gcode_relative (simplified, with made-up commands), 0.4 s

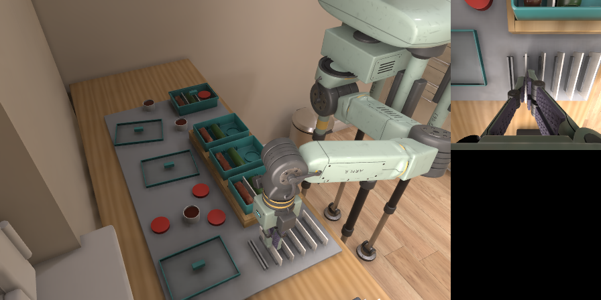R 627 307 58, 0 0 -100, -100 0 0, 2. Base. Camera 897 640 715, -31 -67 -67, -90 43 0

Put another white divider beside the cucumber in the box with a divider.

G91 G1 X-3.2 Y-6.8 Z56.4 A0.0 B0.0 C0.0 S0.0
